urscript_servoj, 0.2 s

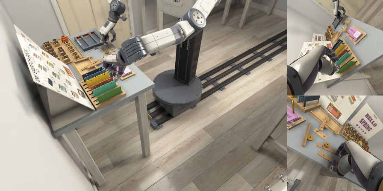R joints 101 54 -123 130 39 -71 103, 475 -219 830, 0 0 -100, 98 -21 0, 9, tips 17 29 106, 18 64 107, 6 43 74, -10 40 66, -22 39 60. L joints 81 17 -49 27 96 -88 -102, 732 169 938, 28 -17 -95, 24 97 -10, 13, tips 15 -33 124, 23 -61 125, 7 -61 125, -10 -40 66, -21 -39 60. Torso joints 622. Base. Camera 1072 717 1467, -46 -51 -72, -69 72 -6
servoj([1.7595, 0.9501, -2.1497, 2.2696, 0.6860, -1.2406, 1.7933]) # right
rq_move(230) # right
set_thumb([0.017, 0.029, 0.106]) # right
set_index([0.018, 0.064, 0.107]) # right
set_middle([0.006, 0.043, 0.074]) # right
set_ring([-0.010, 0.040, 0.066]) # right
set_little([-0.022, 0.039, 0.060]) # right
servoj([1.4075, 0.2913, -0.8467, 0.4770, 1.6813, -1.5426, -1.7817]) # left
rq_move(220) # left
set_thumb([0.015, -0.033, 0.124]) # left
set_index([0.023, -0.061, 0.125]) # left
set_middle([0.007, -0.061, 0.125]) # left
set_ring([-0.010, -0.040, 0.066]) # left
set_little([-0.021, -0.039, 0.060]) # left
set_torso([0.622])
set_base([0.000, 0.000, 0.0000])

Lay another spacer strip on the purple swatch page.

servoj([1.7598, 0.9493, -2.1515, 2.2700, 0.6849, -1.2397, 1.7951]) # right
rq_move(232) # right
set_index([0.018, 0.062, 0.107]) # right
set_middle([0.006, 0.044, 0.073]) # right
set_little([-0.021, 0.039, 0.060]) # right
servoj([1.4081, 0.2906, -0.8462, 0.4757, 1.6818, -1.5423, -1.7829]) # left
rq_move(219) # left
set_thumb([0.015, -0.032, 0.124]) # left
set_middle([0.007, -0.062, 0.125]) # left
set_base([0.000, 0.000, -0.0001])
